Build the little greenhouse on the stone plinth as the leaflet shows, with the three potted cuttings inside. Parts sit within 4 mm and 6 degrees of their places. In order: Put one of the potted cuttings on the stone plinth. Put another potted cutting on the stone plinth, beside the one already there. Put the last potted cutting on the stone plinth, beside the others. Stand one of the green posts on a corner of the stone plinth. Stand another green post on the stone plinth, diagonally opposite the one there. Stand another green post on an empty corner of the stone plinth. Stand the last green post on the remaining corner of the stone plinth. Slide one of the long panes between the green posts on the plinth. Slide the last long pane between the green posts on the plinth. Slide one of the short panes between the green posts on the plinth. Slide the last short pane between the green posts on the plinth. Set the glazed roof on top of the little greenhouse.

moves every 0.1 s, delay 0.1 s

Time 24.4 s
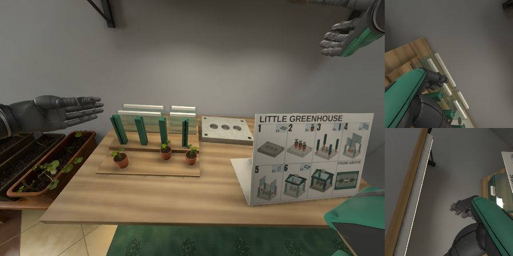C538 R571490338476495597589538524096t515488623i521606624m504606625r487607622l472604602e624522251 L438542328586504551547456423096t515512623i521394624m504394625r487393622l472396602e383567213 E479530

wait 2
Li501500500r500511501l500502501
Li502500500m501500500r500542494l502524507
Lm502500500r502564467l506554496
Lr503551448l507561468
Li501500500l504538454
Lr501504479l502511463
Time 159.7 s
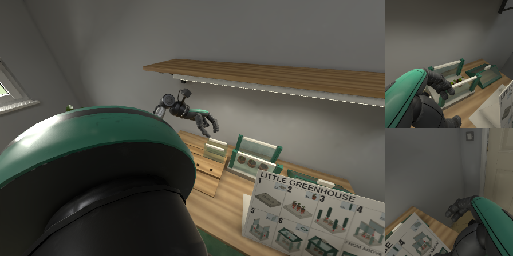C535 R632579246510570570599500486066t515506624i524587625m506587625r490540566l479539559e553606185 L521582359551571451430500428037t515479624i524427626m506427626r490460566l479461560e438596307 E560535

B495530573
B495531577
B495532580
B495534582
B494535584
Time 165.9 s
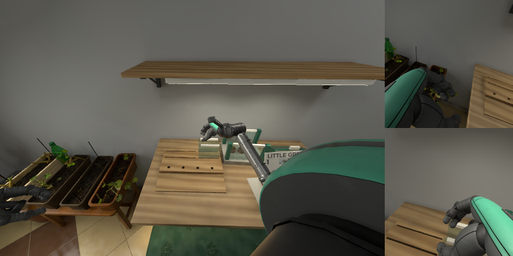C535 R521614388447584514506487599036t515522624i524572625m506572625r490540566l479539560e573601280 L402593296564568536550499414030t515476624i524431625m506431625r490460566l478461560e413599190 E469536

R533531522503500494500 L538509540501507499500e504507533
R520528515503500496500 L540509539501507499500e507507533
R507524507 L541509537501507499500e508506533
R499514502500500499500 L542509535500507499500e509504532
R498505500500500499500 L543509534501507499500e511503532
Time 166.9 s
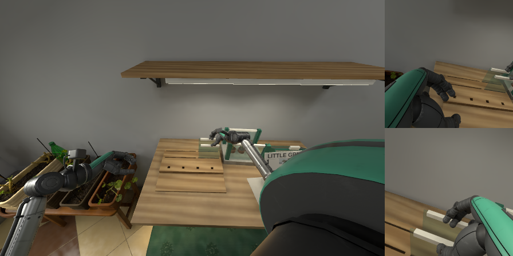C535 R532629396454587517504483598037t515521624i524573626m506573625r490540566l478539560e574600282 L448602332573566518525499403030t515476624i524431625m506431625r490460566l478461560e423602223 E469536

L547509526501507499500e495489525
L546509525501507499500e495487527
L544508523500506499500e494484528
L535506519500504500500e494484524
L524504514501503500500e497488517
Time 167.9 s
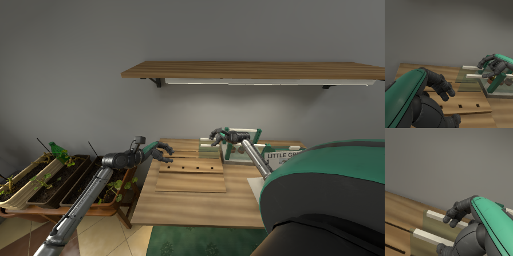C535 R533629396454587517504483598037t515521624i524573626m506573625r490540566l478539560e575600282 L477608347576565508510500401030t515476624i524431625m506431625r490460566l478461560e420592239 E469536

R497518502t500504500m500499500
R495521502t501515497i499492498m500493498r500500498l501500498
R495518501t500502500i500498500m500498500r499500500l501500500
R496511499t501509498i499494499m500494499r500500498l500500499
Rt500494502i500503501m500501501r500500501l500500501
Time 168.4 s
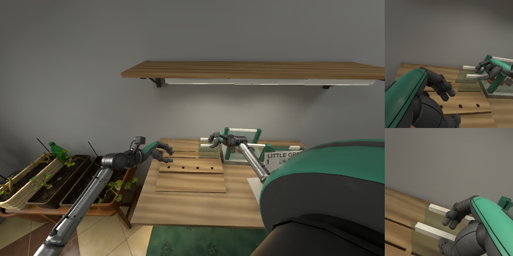C535 R531637397454587517504483598023t515529623i523567625m506568625r490540565l479539559e572601282 L477608347576565508510500401030t515476624i524431625m506431625r490460566l478461560e420592239 E469536

Rt500495501
Rm500503501
Rt500502500i500497500m500498500
Rt500505500i500495500m500495500
Ri500495500
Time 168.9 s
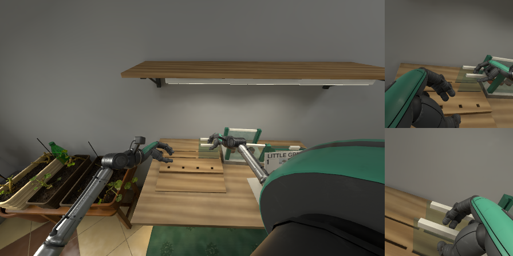C535 R530638397454587517504483598026t515527624i523567625m506568625r490540566l479539560e572601282 L477608347576565508510500401030t515476624i524431625m506431625r490460566l478461560e420592239 E469536

Rt500504500i500495500m500495500
Rt500504500i500495500m500495500
Ri500494500m500495500
Rt500504500i500494500m500495500
Rt500504500i500494500m500495500
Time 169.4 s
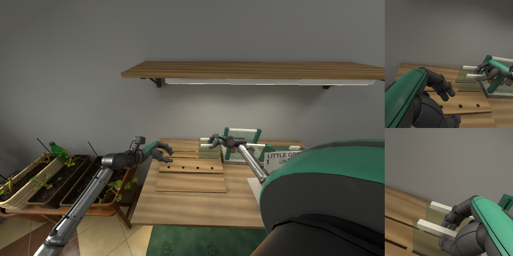C535 R530638397454587517504483598012t515533624i523559626m506559625r490540566l479539560e572601282 L477608347576565508510500401030t515476624i524431625m506431625r490460566l478461560e420592239 E469536

Rt500499500i500500499m500495500
Rm500495500
Rt500506498i500495498m500499499l500500499
Rt500512497i499493499m500499498r500500497l500500497
R500499500l501500497
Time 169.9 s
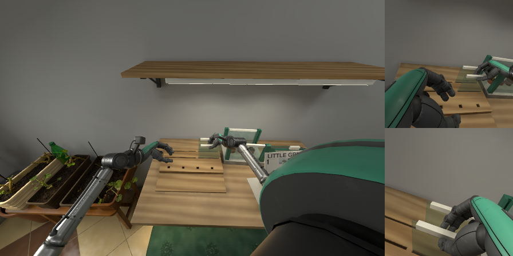C535 R530638397454587517504483598010t515532625i524557625m506556626r490540566l479539559e572601282 L477608347576565508510500401030t515476624i524431625m506431625r490460566l478461560e420592239 E469536

R500491501t500510498m500498499r500500497
R500481501t500508498m500497499r500500497l501501498
R500472498500502500500l500500498
R500467494500505500500r500500497l500500498
R498461488500511500500r500500497l500500498
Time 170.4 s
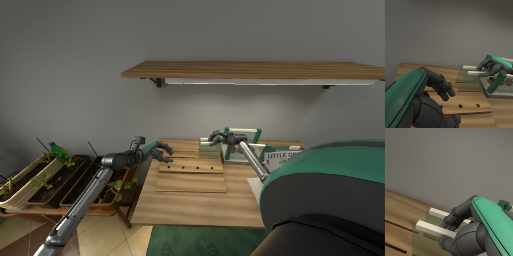C535 R531629396454587518506483598009t514533625i524556626m506557625r490540561l479540555e572601281 L477608347576565508510500401030t515476624i524431625m506431625r490460566l478461560e420592239 E469536

R498454482500516500500
R499451479501518500500
R501451480501519499500t503509497r500501499l500501499
R505456484500519499500
R511462488500519500500
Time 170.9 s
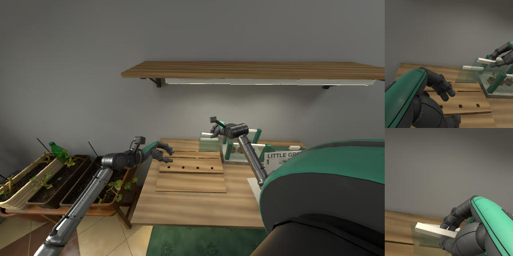C535 R531605388462587532535481592009t515533625i524556626m507557625r490540559l478540553e564605276 L477608347576564508510500401030t515476624i524431625m506431625r490460566l478461560e420592239 E469536

R518469493500519500500t502509498r500501499l500501499
R524475498500519500500
R532482504499519499500
R539489508499519499500
R544494512500519499500e502496512
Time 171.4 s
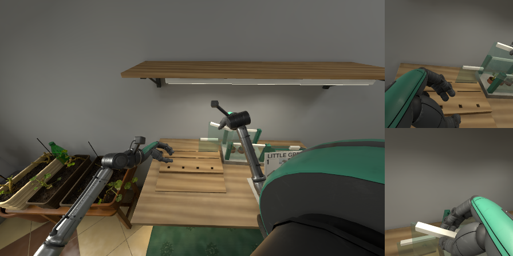C535 R544592386476587543564481574009t515533625i524556626m507556625r490541558l478541552e560605281 L477608347576565508510500401030t515476624i524431625m506431625r490460566l478461560e420592239 E469536

R547497514500519499500e504495512
R550498515500519499500e504494513
R550499515501520500500e503494514
R549499515501520500500
R549499515500519499500
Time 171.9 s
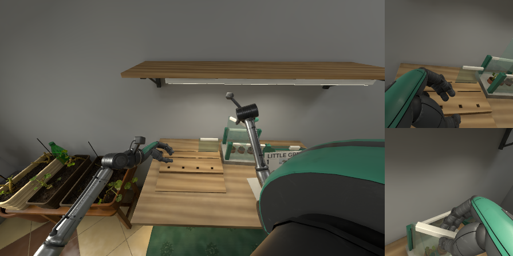C535 R570591394492587549586481547009t515533625i524556626m507556625r490541558l478541552e561602288 L477608347576565508510500401030t515476624i524431625m506431625r490460566l478461560e420593239 E469536

R549498515500519499500
R549498516501519499500
R550499516501519499500e508484522
R550499515500519499500e509481524
R549498515500519499500e508479525
